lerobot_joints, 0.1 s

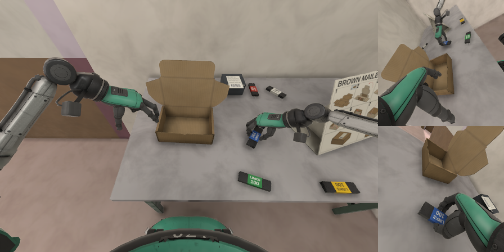R joints 71 75 -91 99 111 -35 -49, 467 -287 819, 2 4 -100, 57 82 4, 31, tips 15 25 124, 23 71 125, 7 71 125, -10 40 60, -21 40 54. L joints 30 48 -18 120 80 -85 -28, 419 166 964, 0 0 -100, -34 94 0, 96, tips 15 12 123, 24 -106 124, 6 -107 125, -10 -40 66, -22 -39 60. Torso joints 270. Base. Head 0 46. Camera 123 -1 1317, 62 0 -78, 0 -100 0
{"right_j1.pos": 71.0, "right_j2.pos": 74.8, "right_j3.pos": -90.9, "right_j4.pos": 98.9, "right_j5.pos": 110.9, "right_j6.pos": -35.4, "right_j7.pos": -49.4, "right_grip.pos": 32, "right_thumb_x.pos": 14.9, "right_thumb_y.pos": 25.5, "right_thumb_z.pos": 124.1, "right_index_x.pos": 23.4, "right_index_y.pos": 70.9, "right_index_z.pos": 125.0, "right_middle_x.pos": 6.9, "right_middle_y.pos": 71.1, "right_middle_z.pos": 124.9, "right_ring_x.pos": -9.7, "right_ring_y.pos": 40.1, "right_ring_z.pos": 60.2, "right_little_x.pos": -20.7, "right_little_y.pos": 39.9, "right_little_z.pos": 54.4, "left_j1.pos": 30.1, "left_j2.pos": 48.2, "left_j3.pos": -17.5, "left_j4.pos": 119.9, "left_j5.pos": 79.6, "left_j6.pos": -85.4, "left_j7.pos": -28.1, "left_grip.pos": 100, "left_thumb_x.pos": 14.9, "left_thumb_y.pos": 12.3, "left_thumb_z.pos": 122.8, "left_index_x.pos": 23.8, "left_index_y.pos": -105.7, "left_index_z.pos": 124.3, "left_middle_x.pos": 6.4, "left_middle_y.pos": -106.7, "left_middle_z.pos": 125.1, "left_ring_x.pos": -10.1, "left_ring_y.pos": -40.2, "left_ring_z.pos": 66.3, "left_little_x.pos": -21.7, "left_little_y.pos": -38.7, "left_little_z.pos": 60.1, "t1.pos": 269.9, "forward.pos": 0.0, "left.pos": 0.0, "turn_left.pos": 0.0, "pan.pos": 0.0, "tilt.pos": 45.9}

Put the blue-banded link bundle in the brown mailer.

{"right_j1.pos": 75.7, "right_j2.pos": 77.4, "right_j3.pos": -87.9, "right_j4.pos": 105.7, "right_j5.pos": 107.0, "right_j6.pos": -42.1, "right_j7.pos": -42.0, "right_grip.pos": 16, "right_thumb_x.pos": 18.3, "right_thumb_y.pos": 58.5, "right_thumb_z.pos": 111.5, "right_index_x.pos": 21.7, "right_index_y.pos": 55.2, "right_index_z.pos": 120.4, "right_middle_x.pos": 6.1, "right_middle_y.pos": 56.4, "right_middle_z.pos": 119.3, "right_ring_x.pos": -9.7, "right_ring_y.pos": 40.6, "right_ring_z.pos": 58.1, "right_little_x.pos": -20.6, "right_little_y.pos": 39.6, "right_little_z.pos": 53.1, "left_j1.pos": 29.9, "left_j2.pos": 48.3, "left_j3.pos": -17.5, "left_j4.pos": 119.9, "left_j5.pos": 79.6, "left_j6.pos": -85.3, "left_j7.pos": -28.2, "left_grip.pos": 100, "left_thumb_x.pos": 14.9, "left_thumb_y.pos": 12.4, "left_thumb_z.pos": 122.7, "left_index_x.pos": 23.5, "left_index_y.pos": -105.8, "left_index_z.pos": 124.4, "left_middle_x.pos": 6.0, "left_middle_y.pos": -106.7, "left_middle_z.pos": 125.1, "left_ring_x.pos": -10.1, "left_ring_y.pos": -40.2, "left_ring_z.pos": 66.2, "left_little_x.pos": -21.4, "left_little_y.pos": -38.7, "left_little_z.pos": 60.4, "t1.pos": 270.2, "forward.pos": -0.2, "left.pos": 0.0, "turn_left.pos": 0.0, "pan.pos": 0.0, "tilt.pos": 45.8}
